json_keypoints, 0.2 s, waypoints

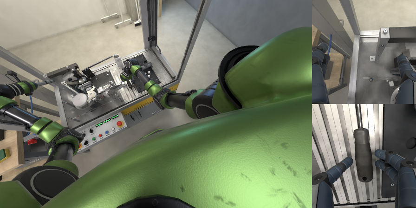R 643 -56 23, 10 -1 -99, -1 -100 1, 42, tips 0 -30 145, 12 29 147, -12 29 147. L 720 448 280, 70 11 -70, -2 -98 -18, 126, tips 0 75 145, 12 -74 147, -12 -74 147. Camera 85 -25 825, 32 -17 -93, -48 -88 0
{"right": {"points": [630.2, -54.7, 142.3, 642.9, -24.8, 22.7, 642.1, -86.4, 23.1], "thumb": [0.0, -30.2, 145.5], "index": [11.5, 28.5, 146.5], "middle": [-11.5, 28.5, 146.5]}, "left": {"points": [636.0, 434.0, 363.8, 719.1, 375.8, 266.7, 721.7, 519.5, 292.6], "thumb": [0.0, 75.2, 145.4], "index": [11.5, -74.1, 146.5], "middle": [-11.5, -74.1, 146.5]}}

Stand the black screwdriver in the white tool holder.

{"right": {"points": [629.6, -55.1, 138.6, 642.5, -24.9, 19.0, 641.7, -87.0, 19.4], "thumb": [0.0, -29.8, 145.6], "index": [11.5, 28.9, 146.6], "middle": [-11.5, 28.9, 146.6]}, "left": {"points": [635.7, 433.9, 363.6, 719.0, 375.8, 266.5, 721.6, 519.5, 292.6]}}
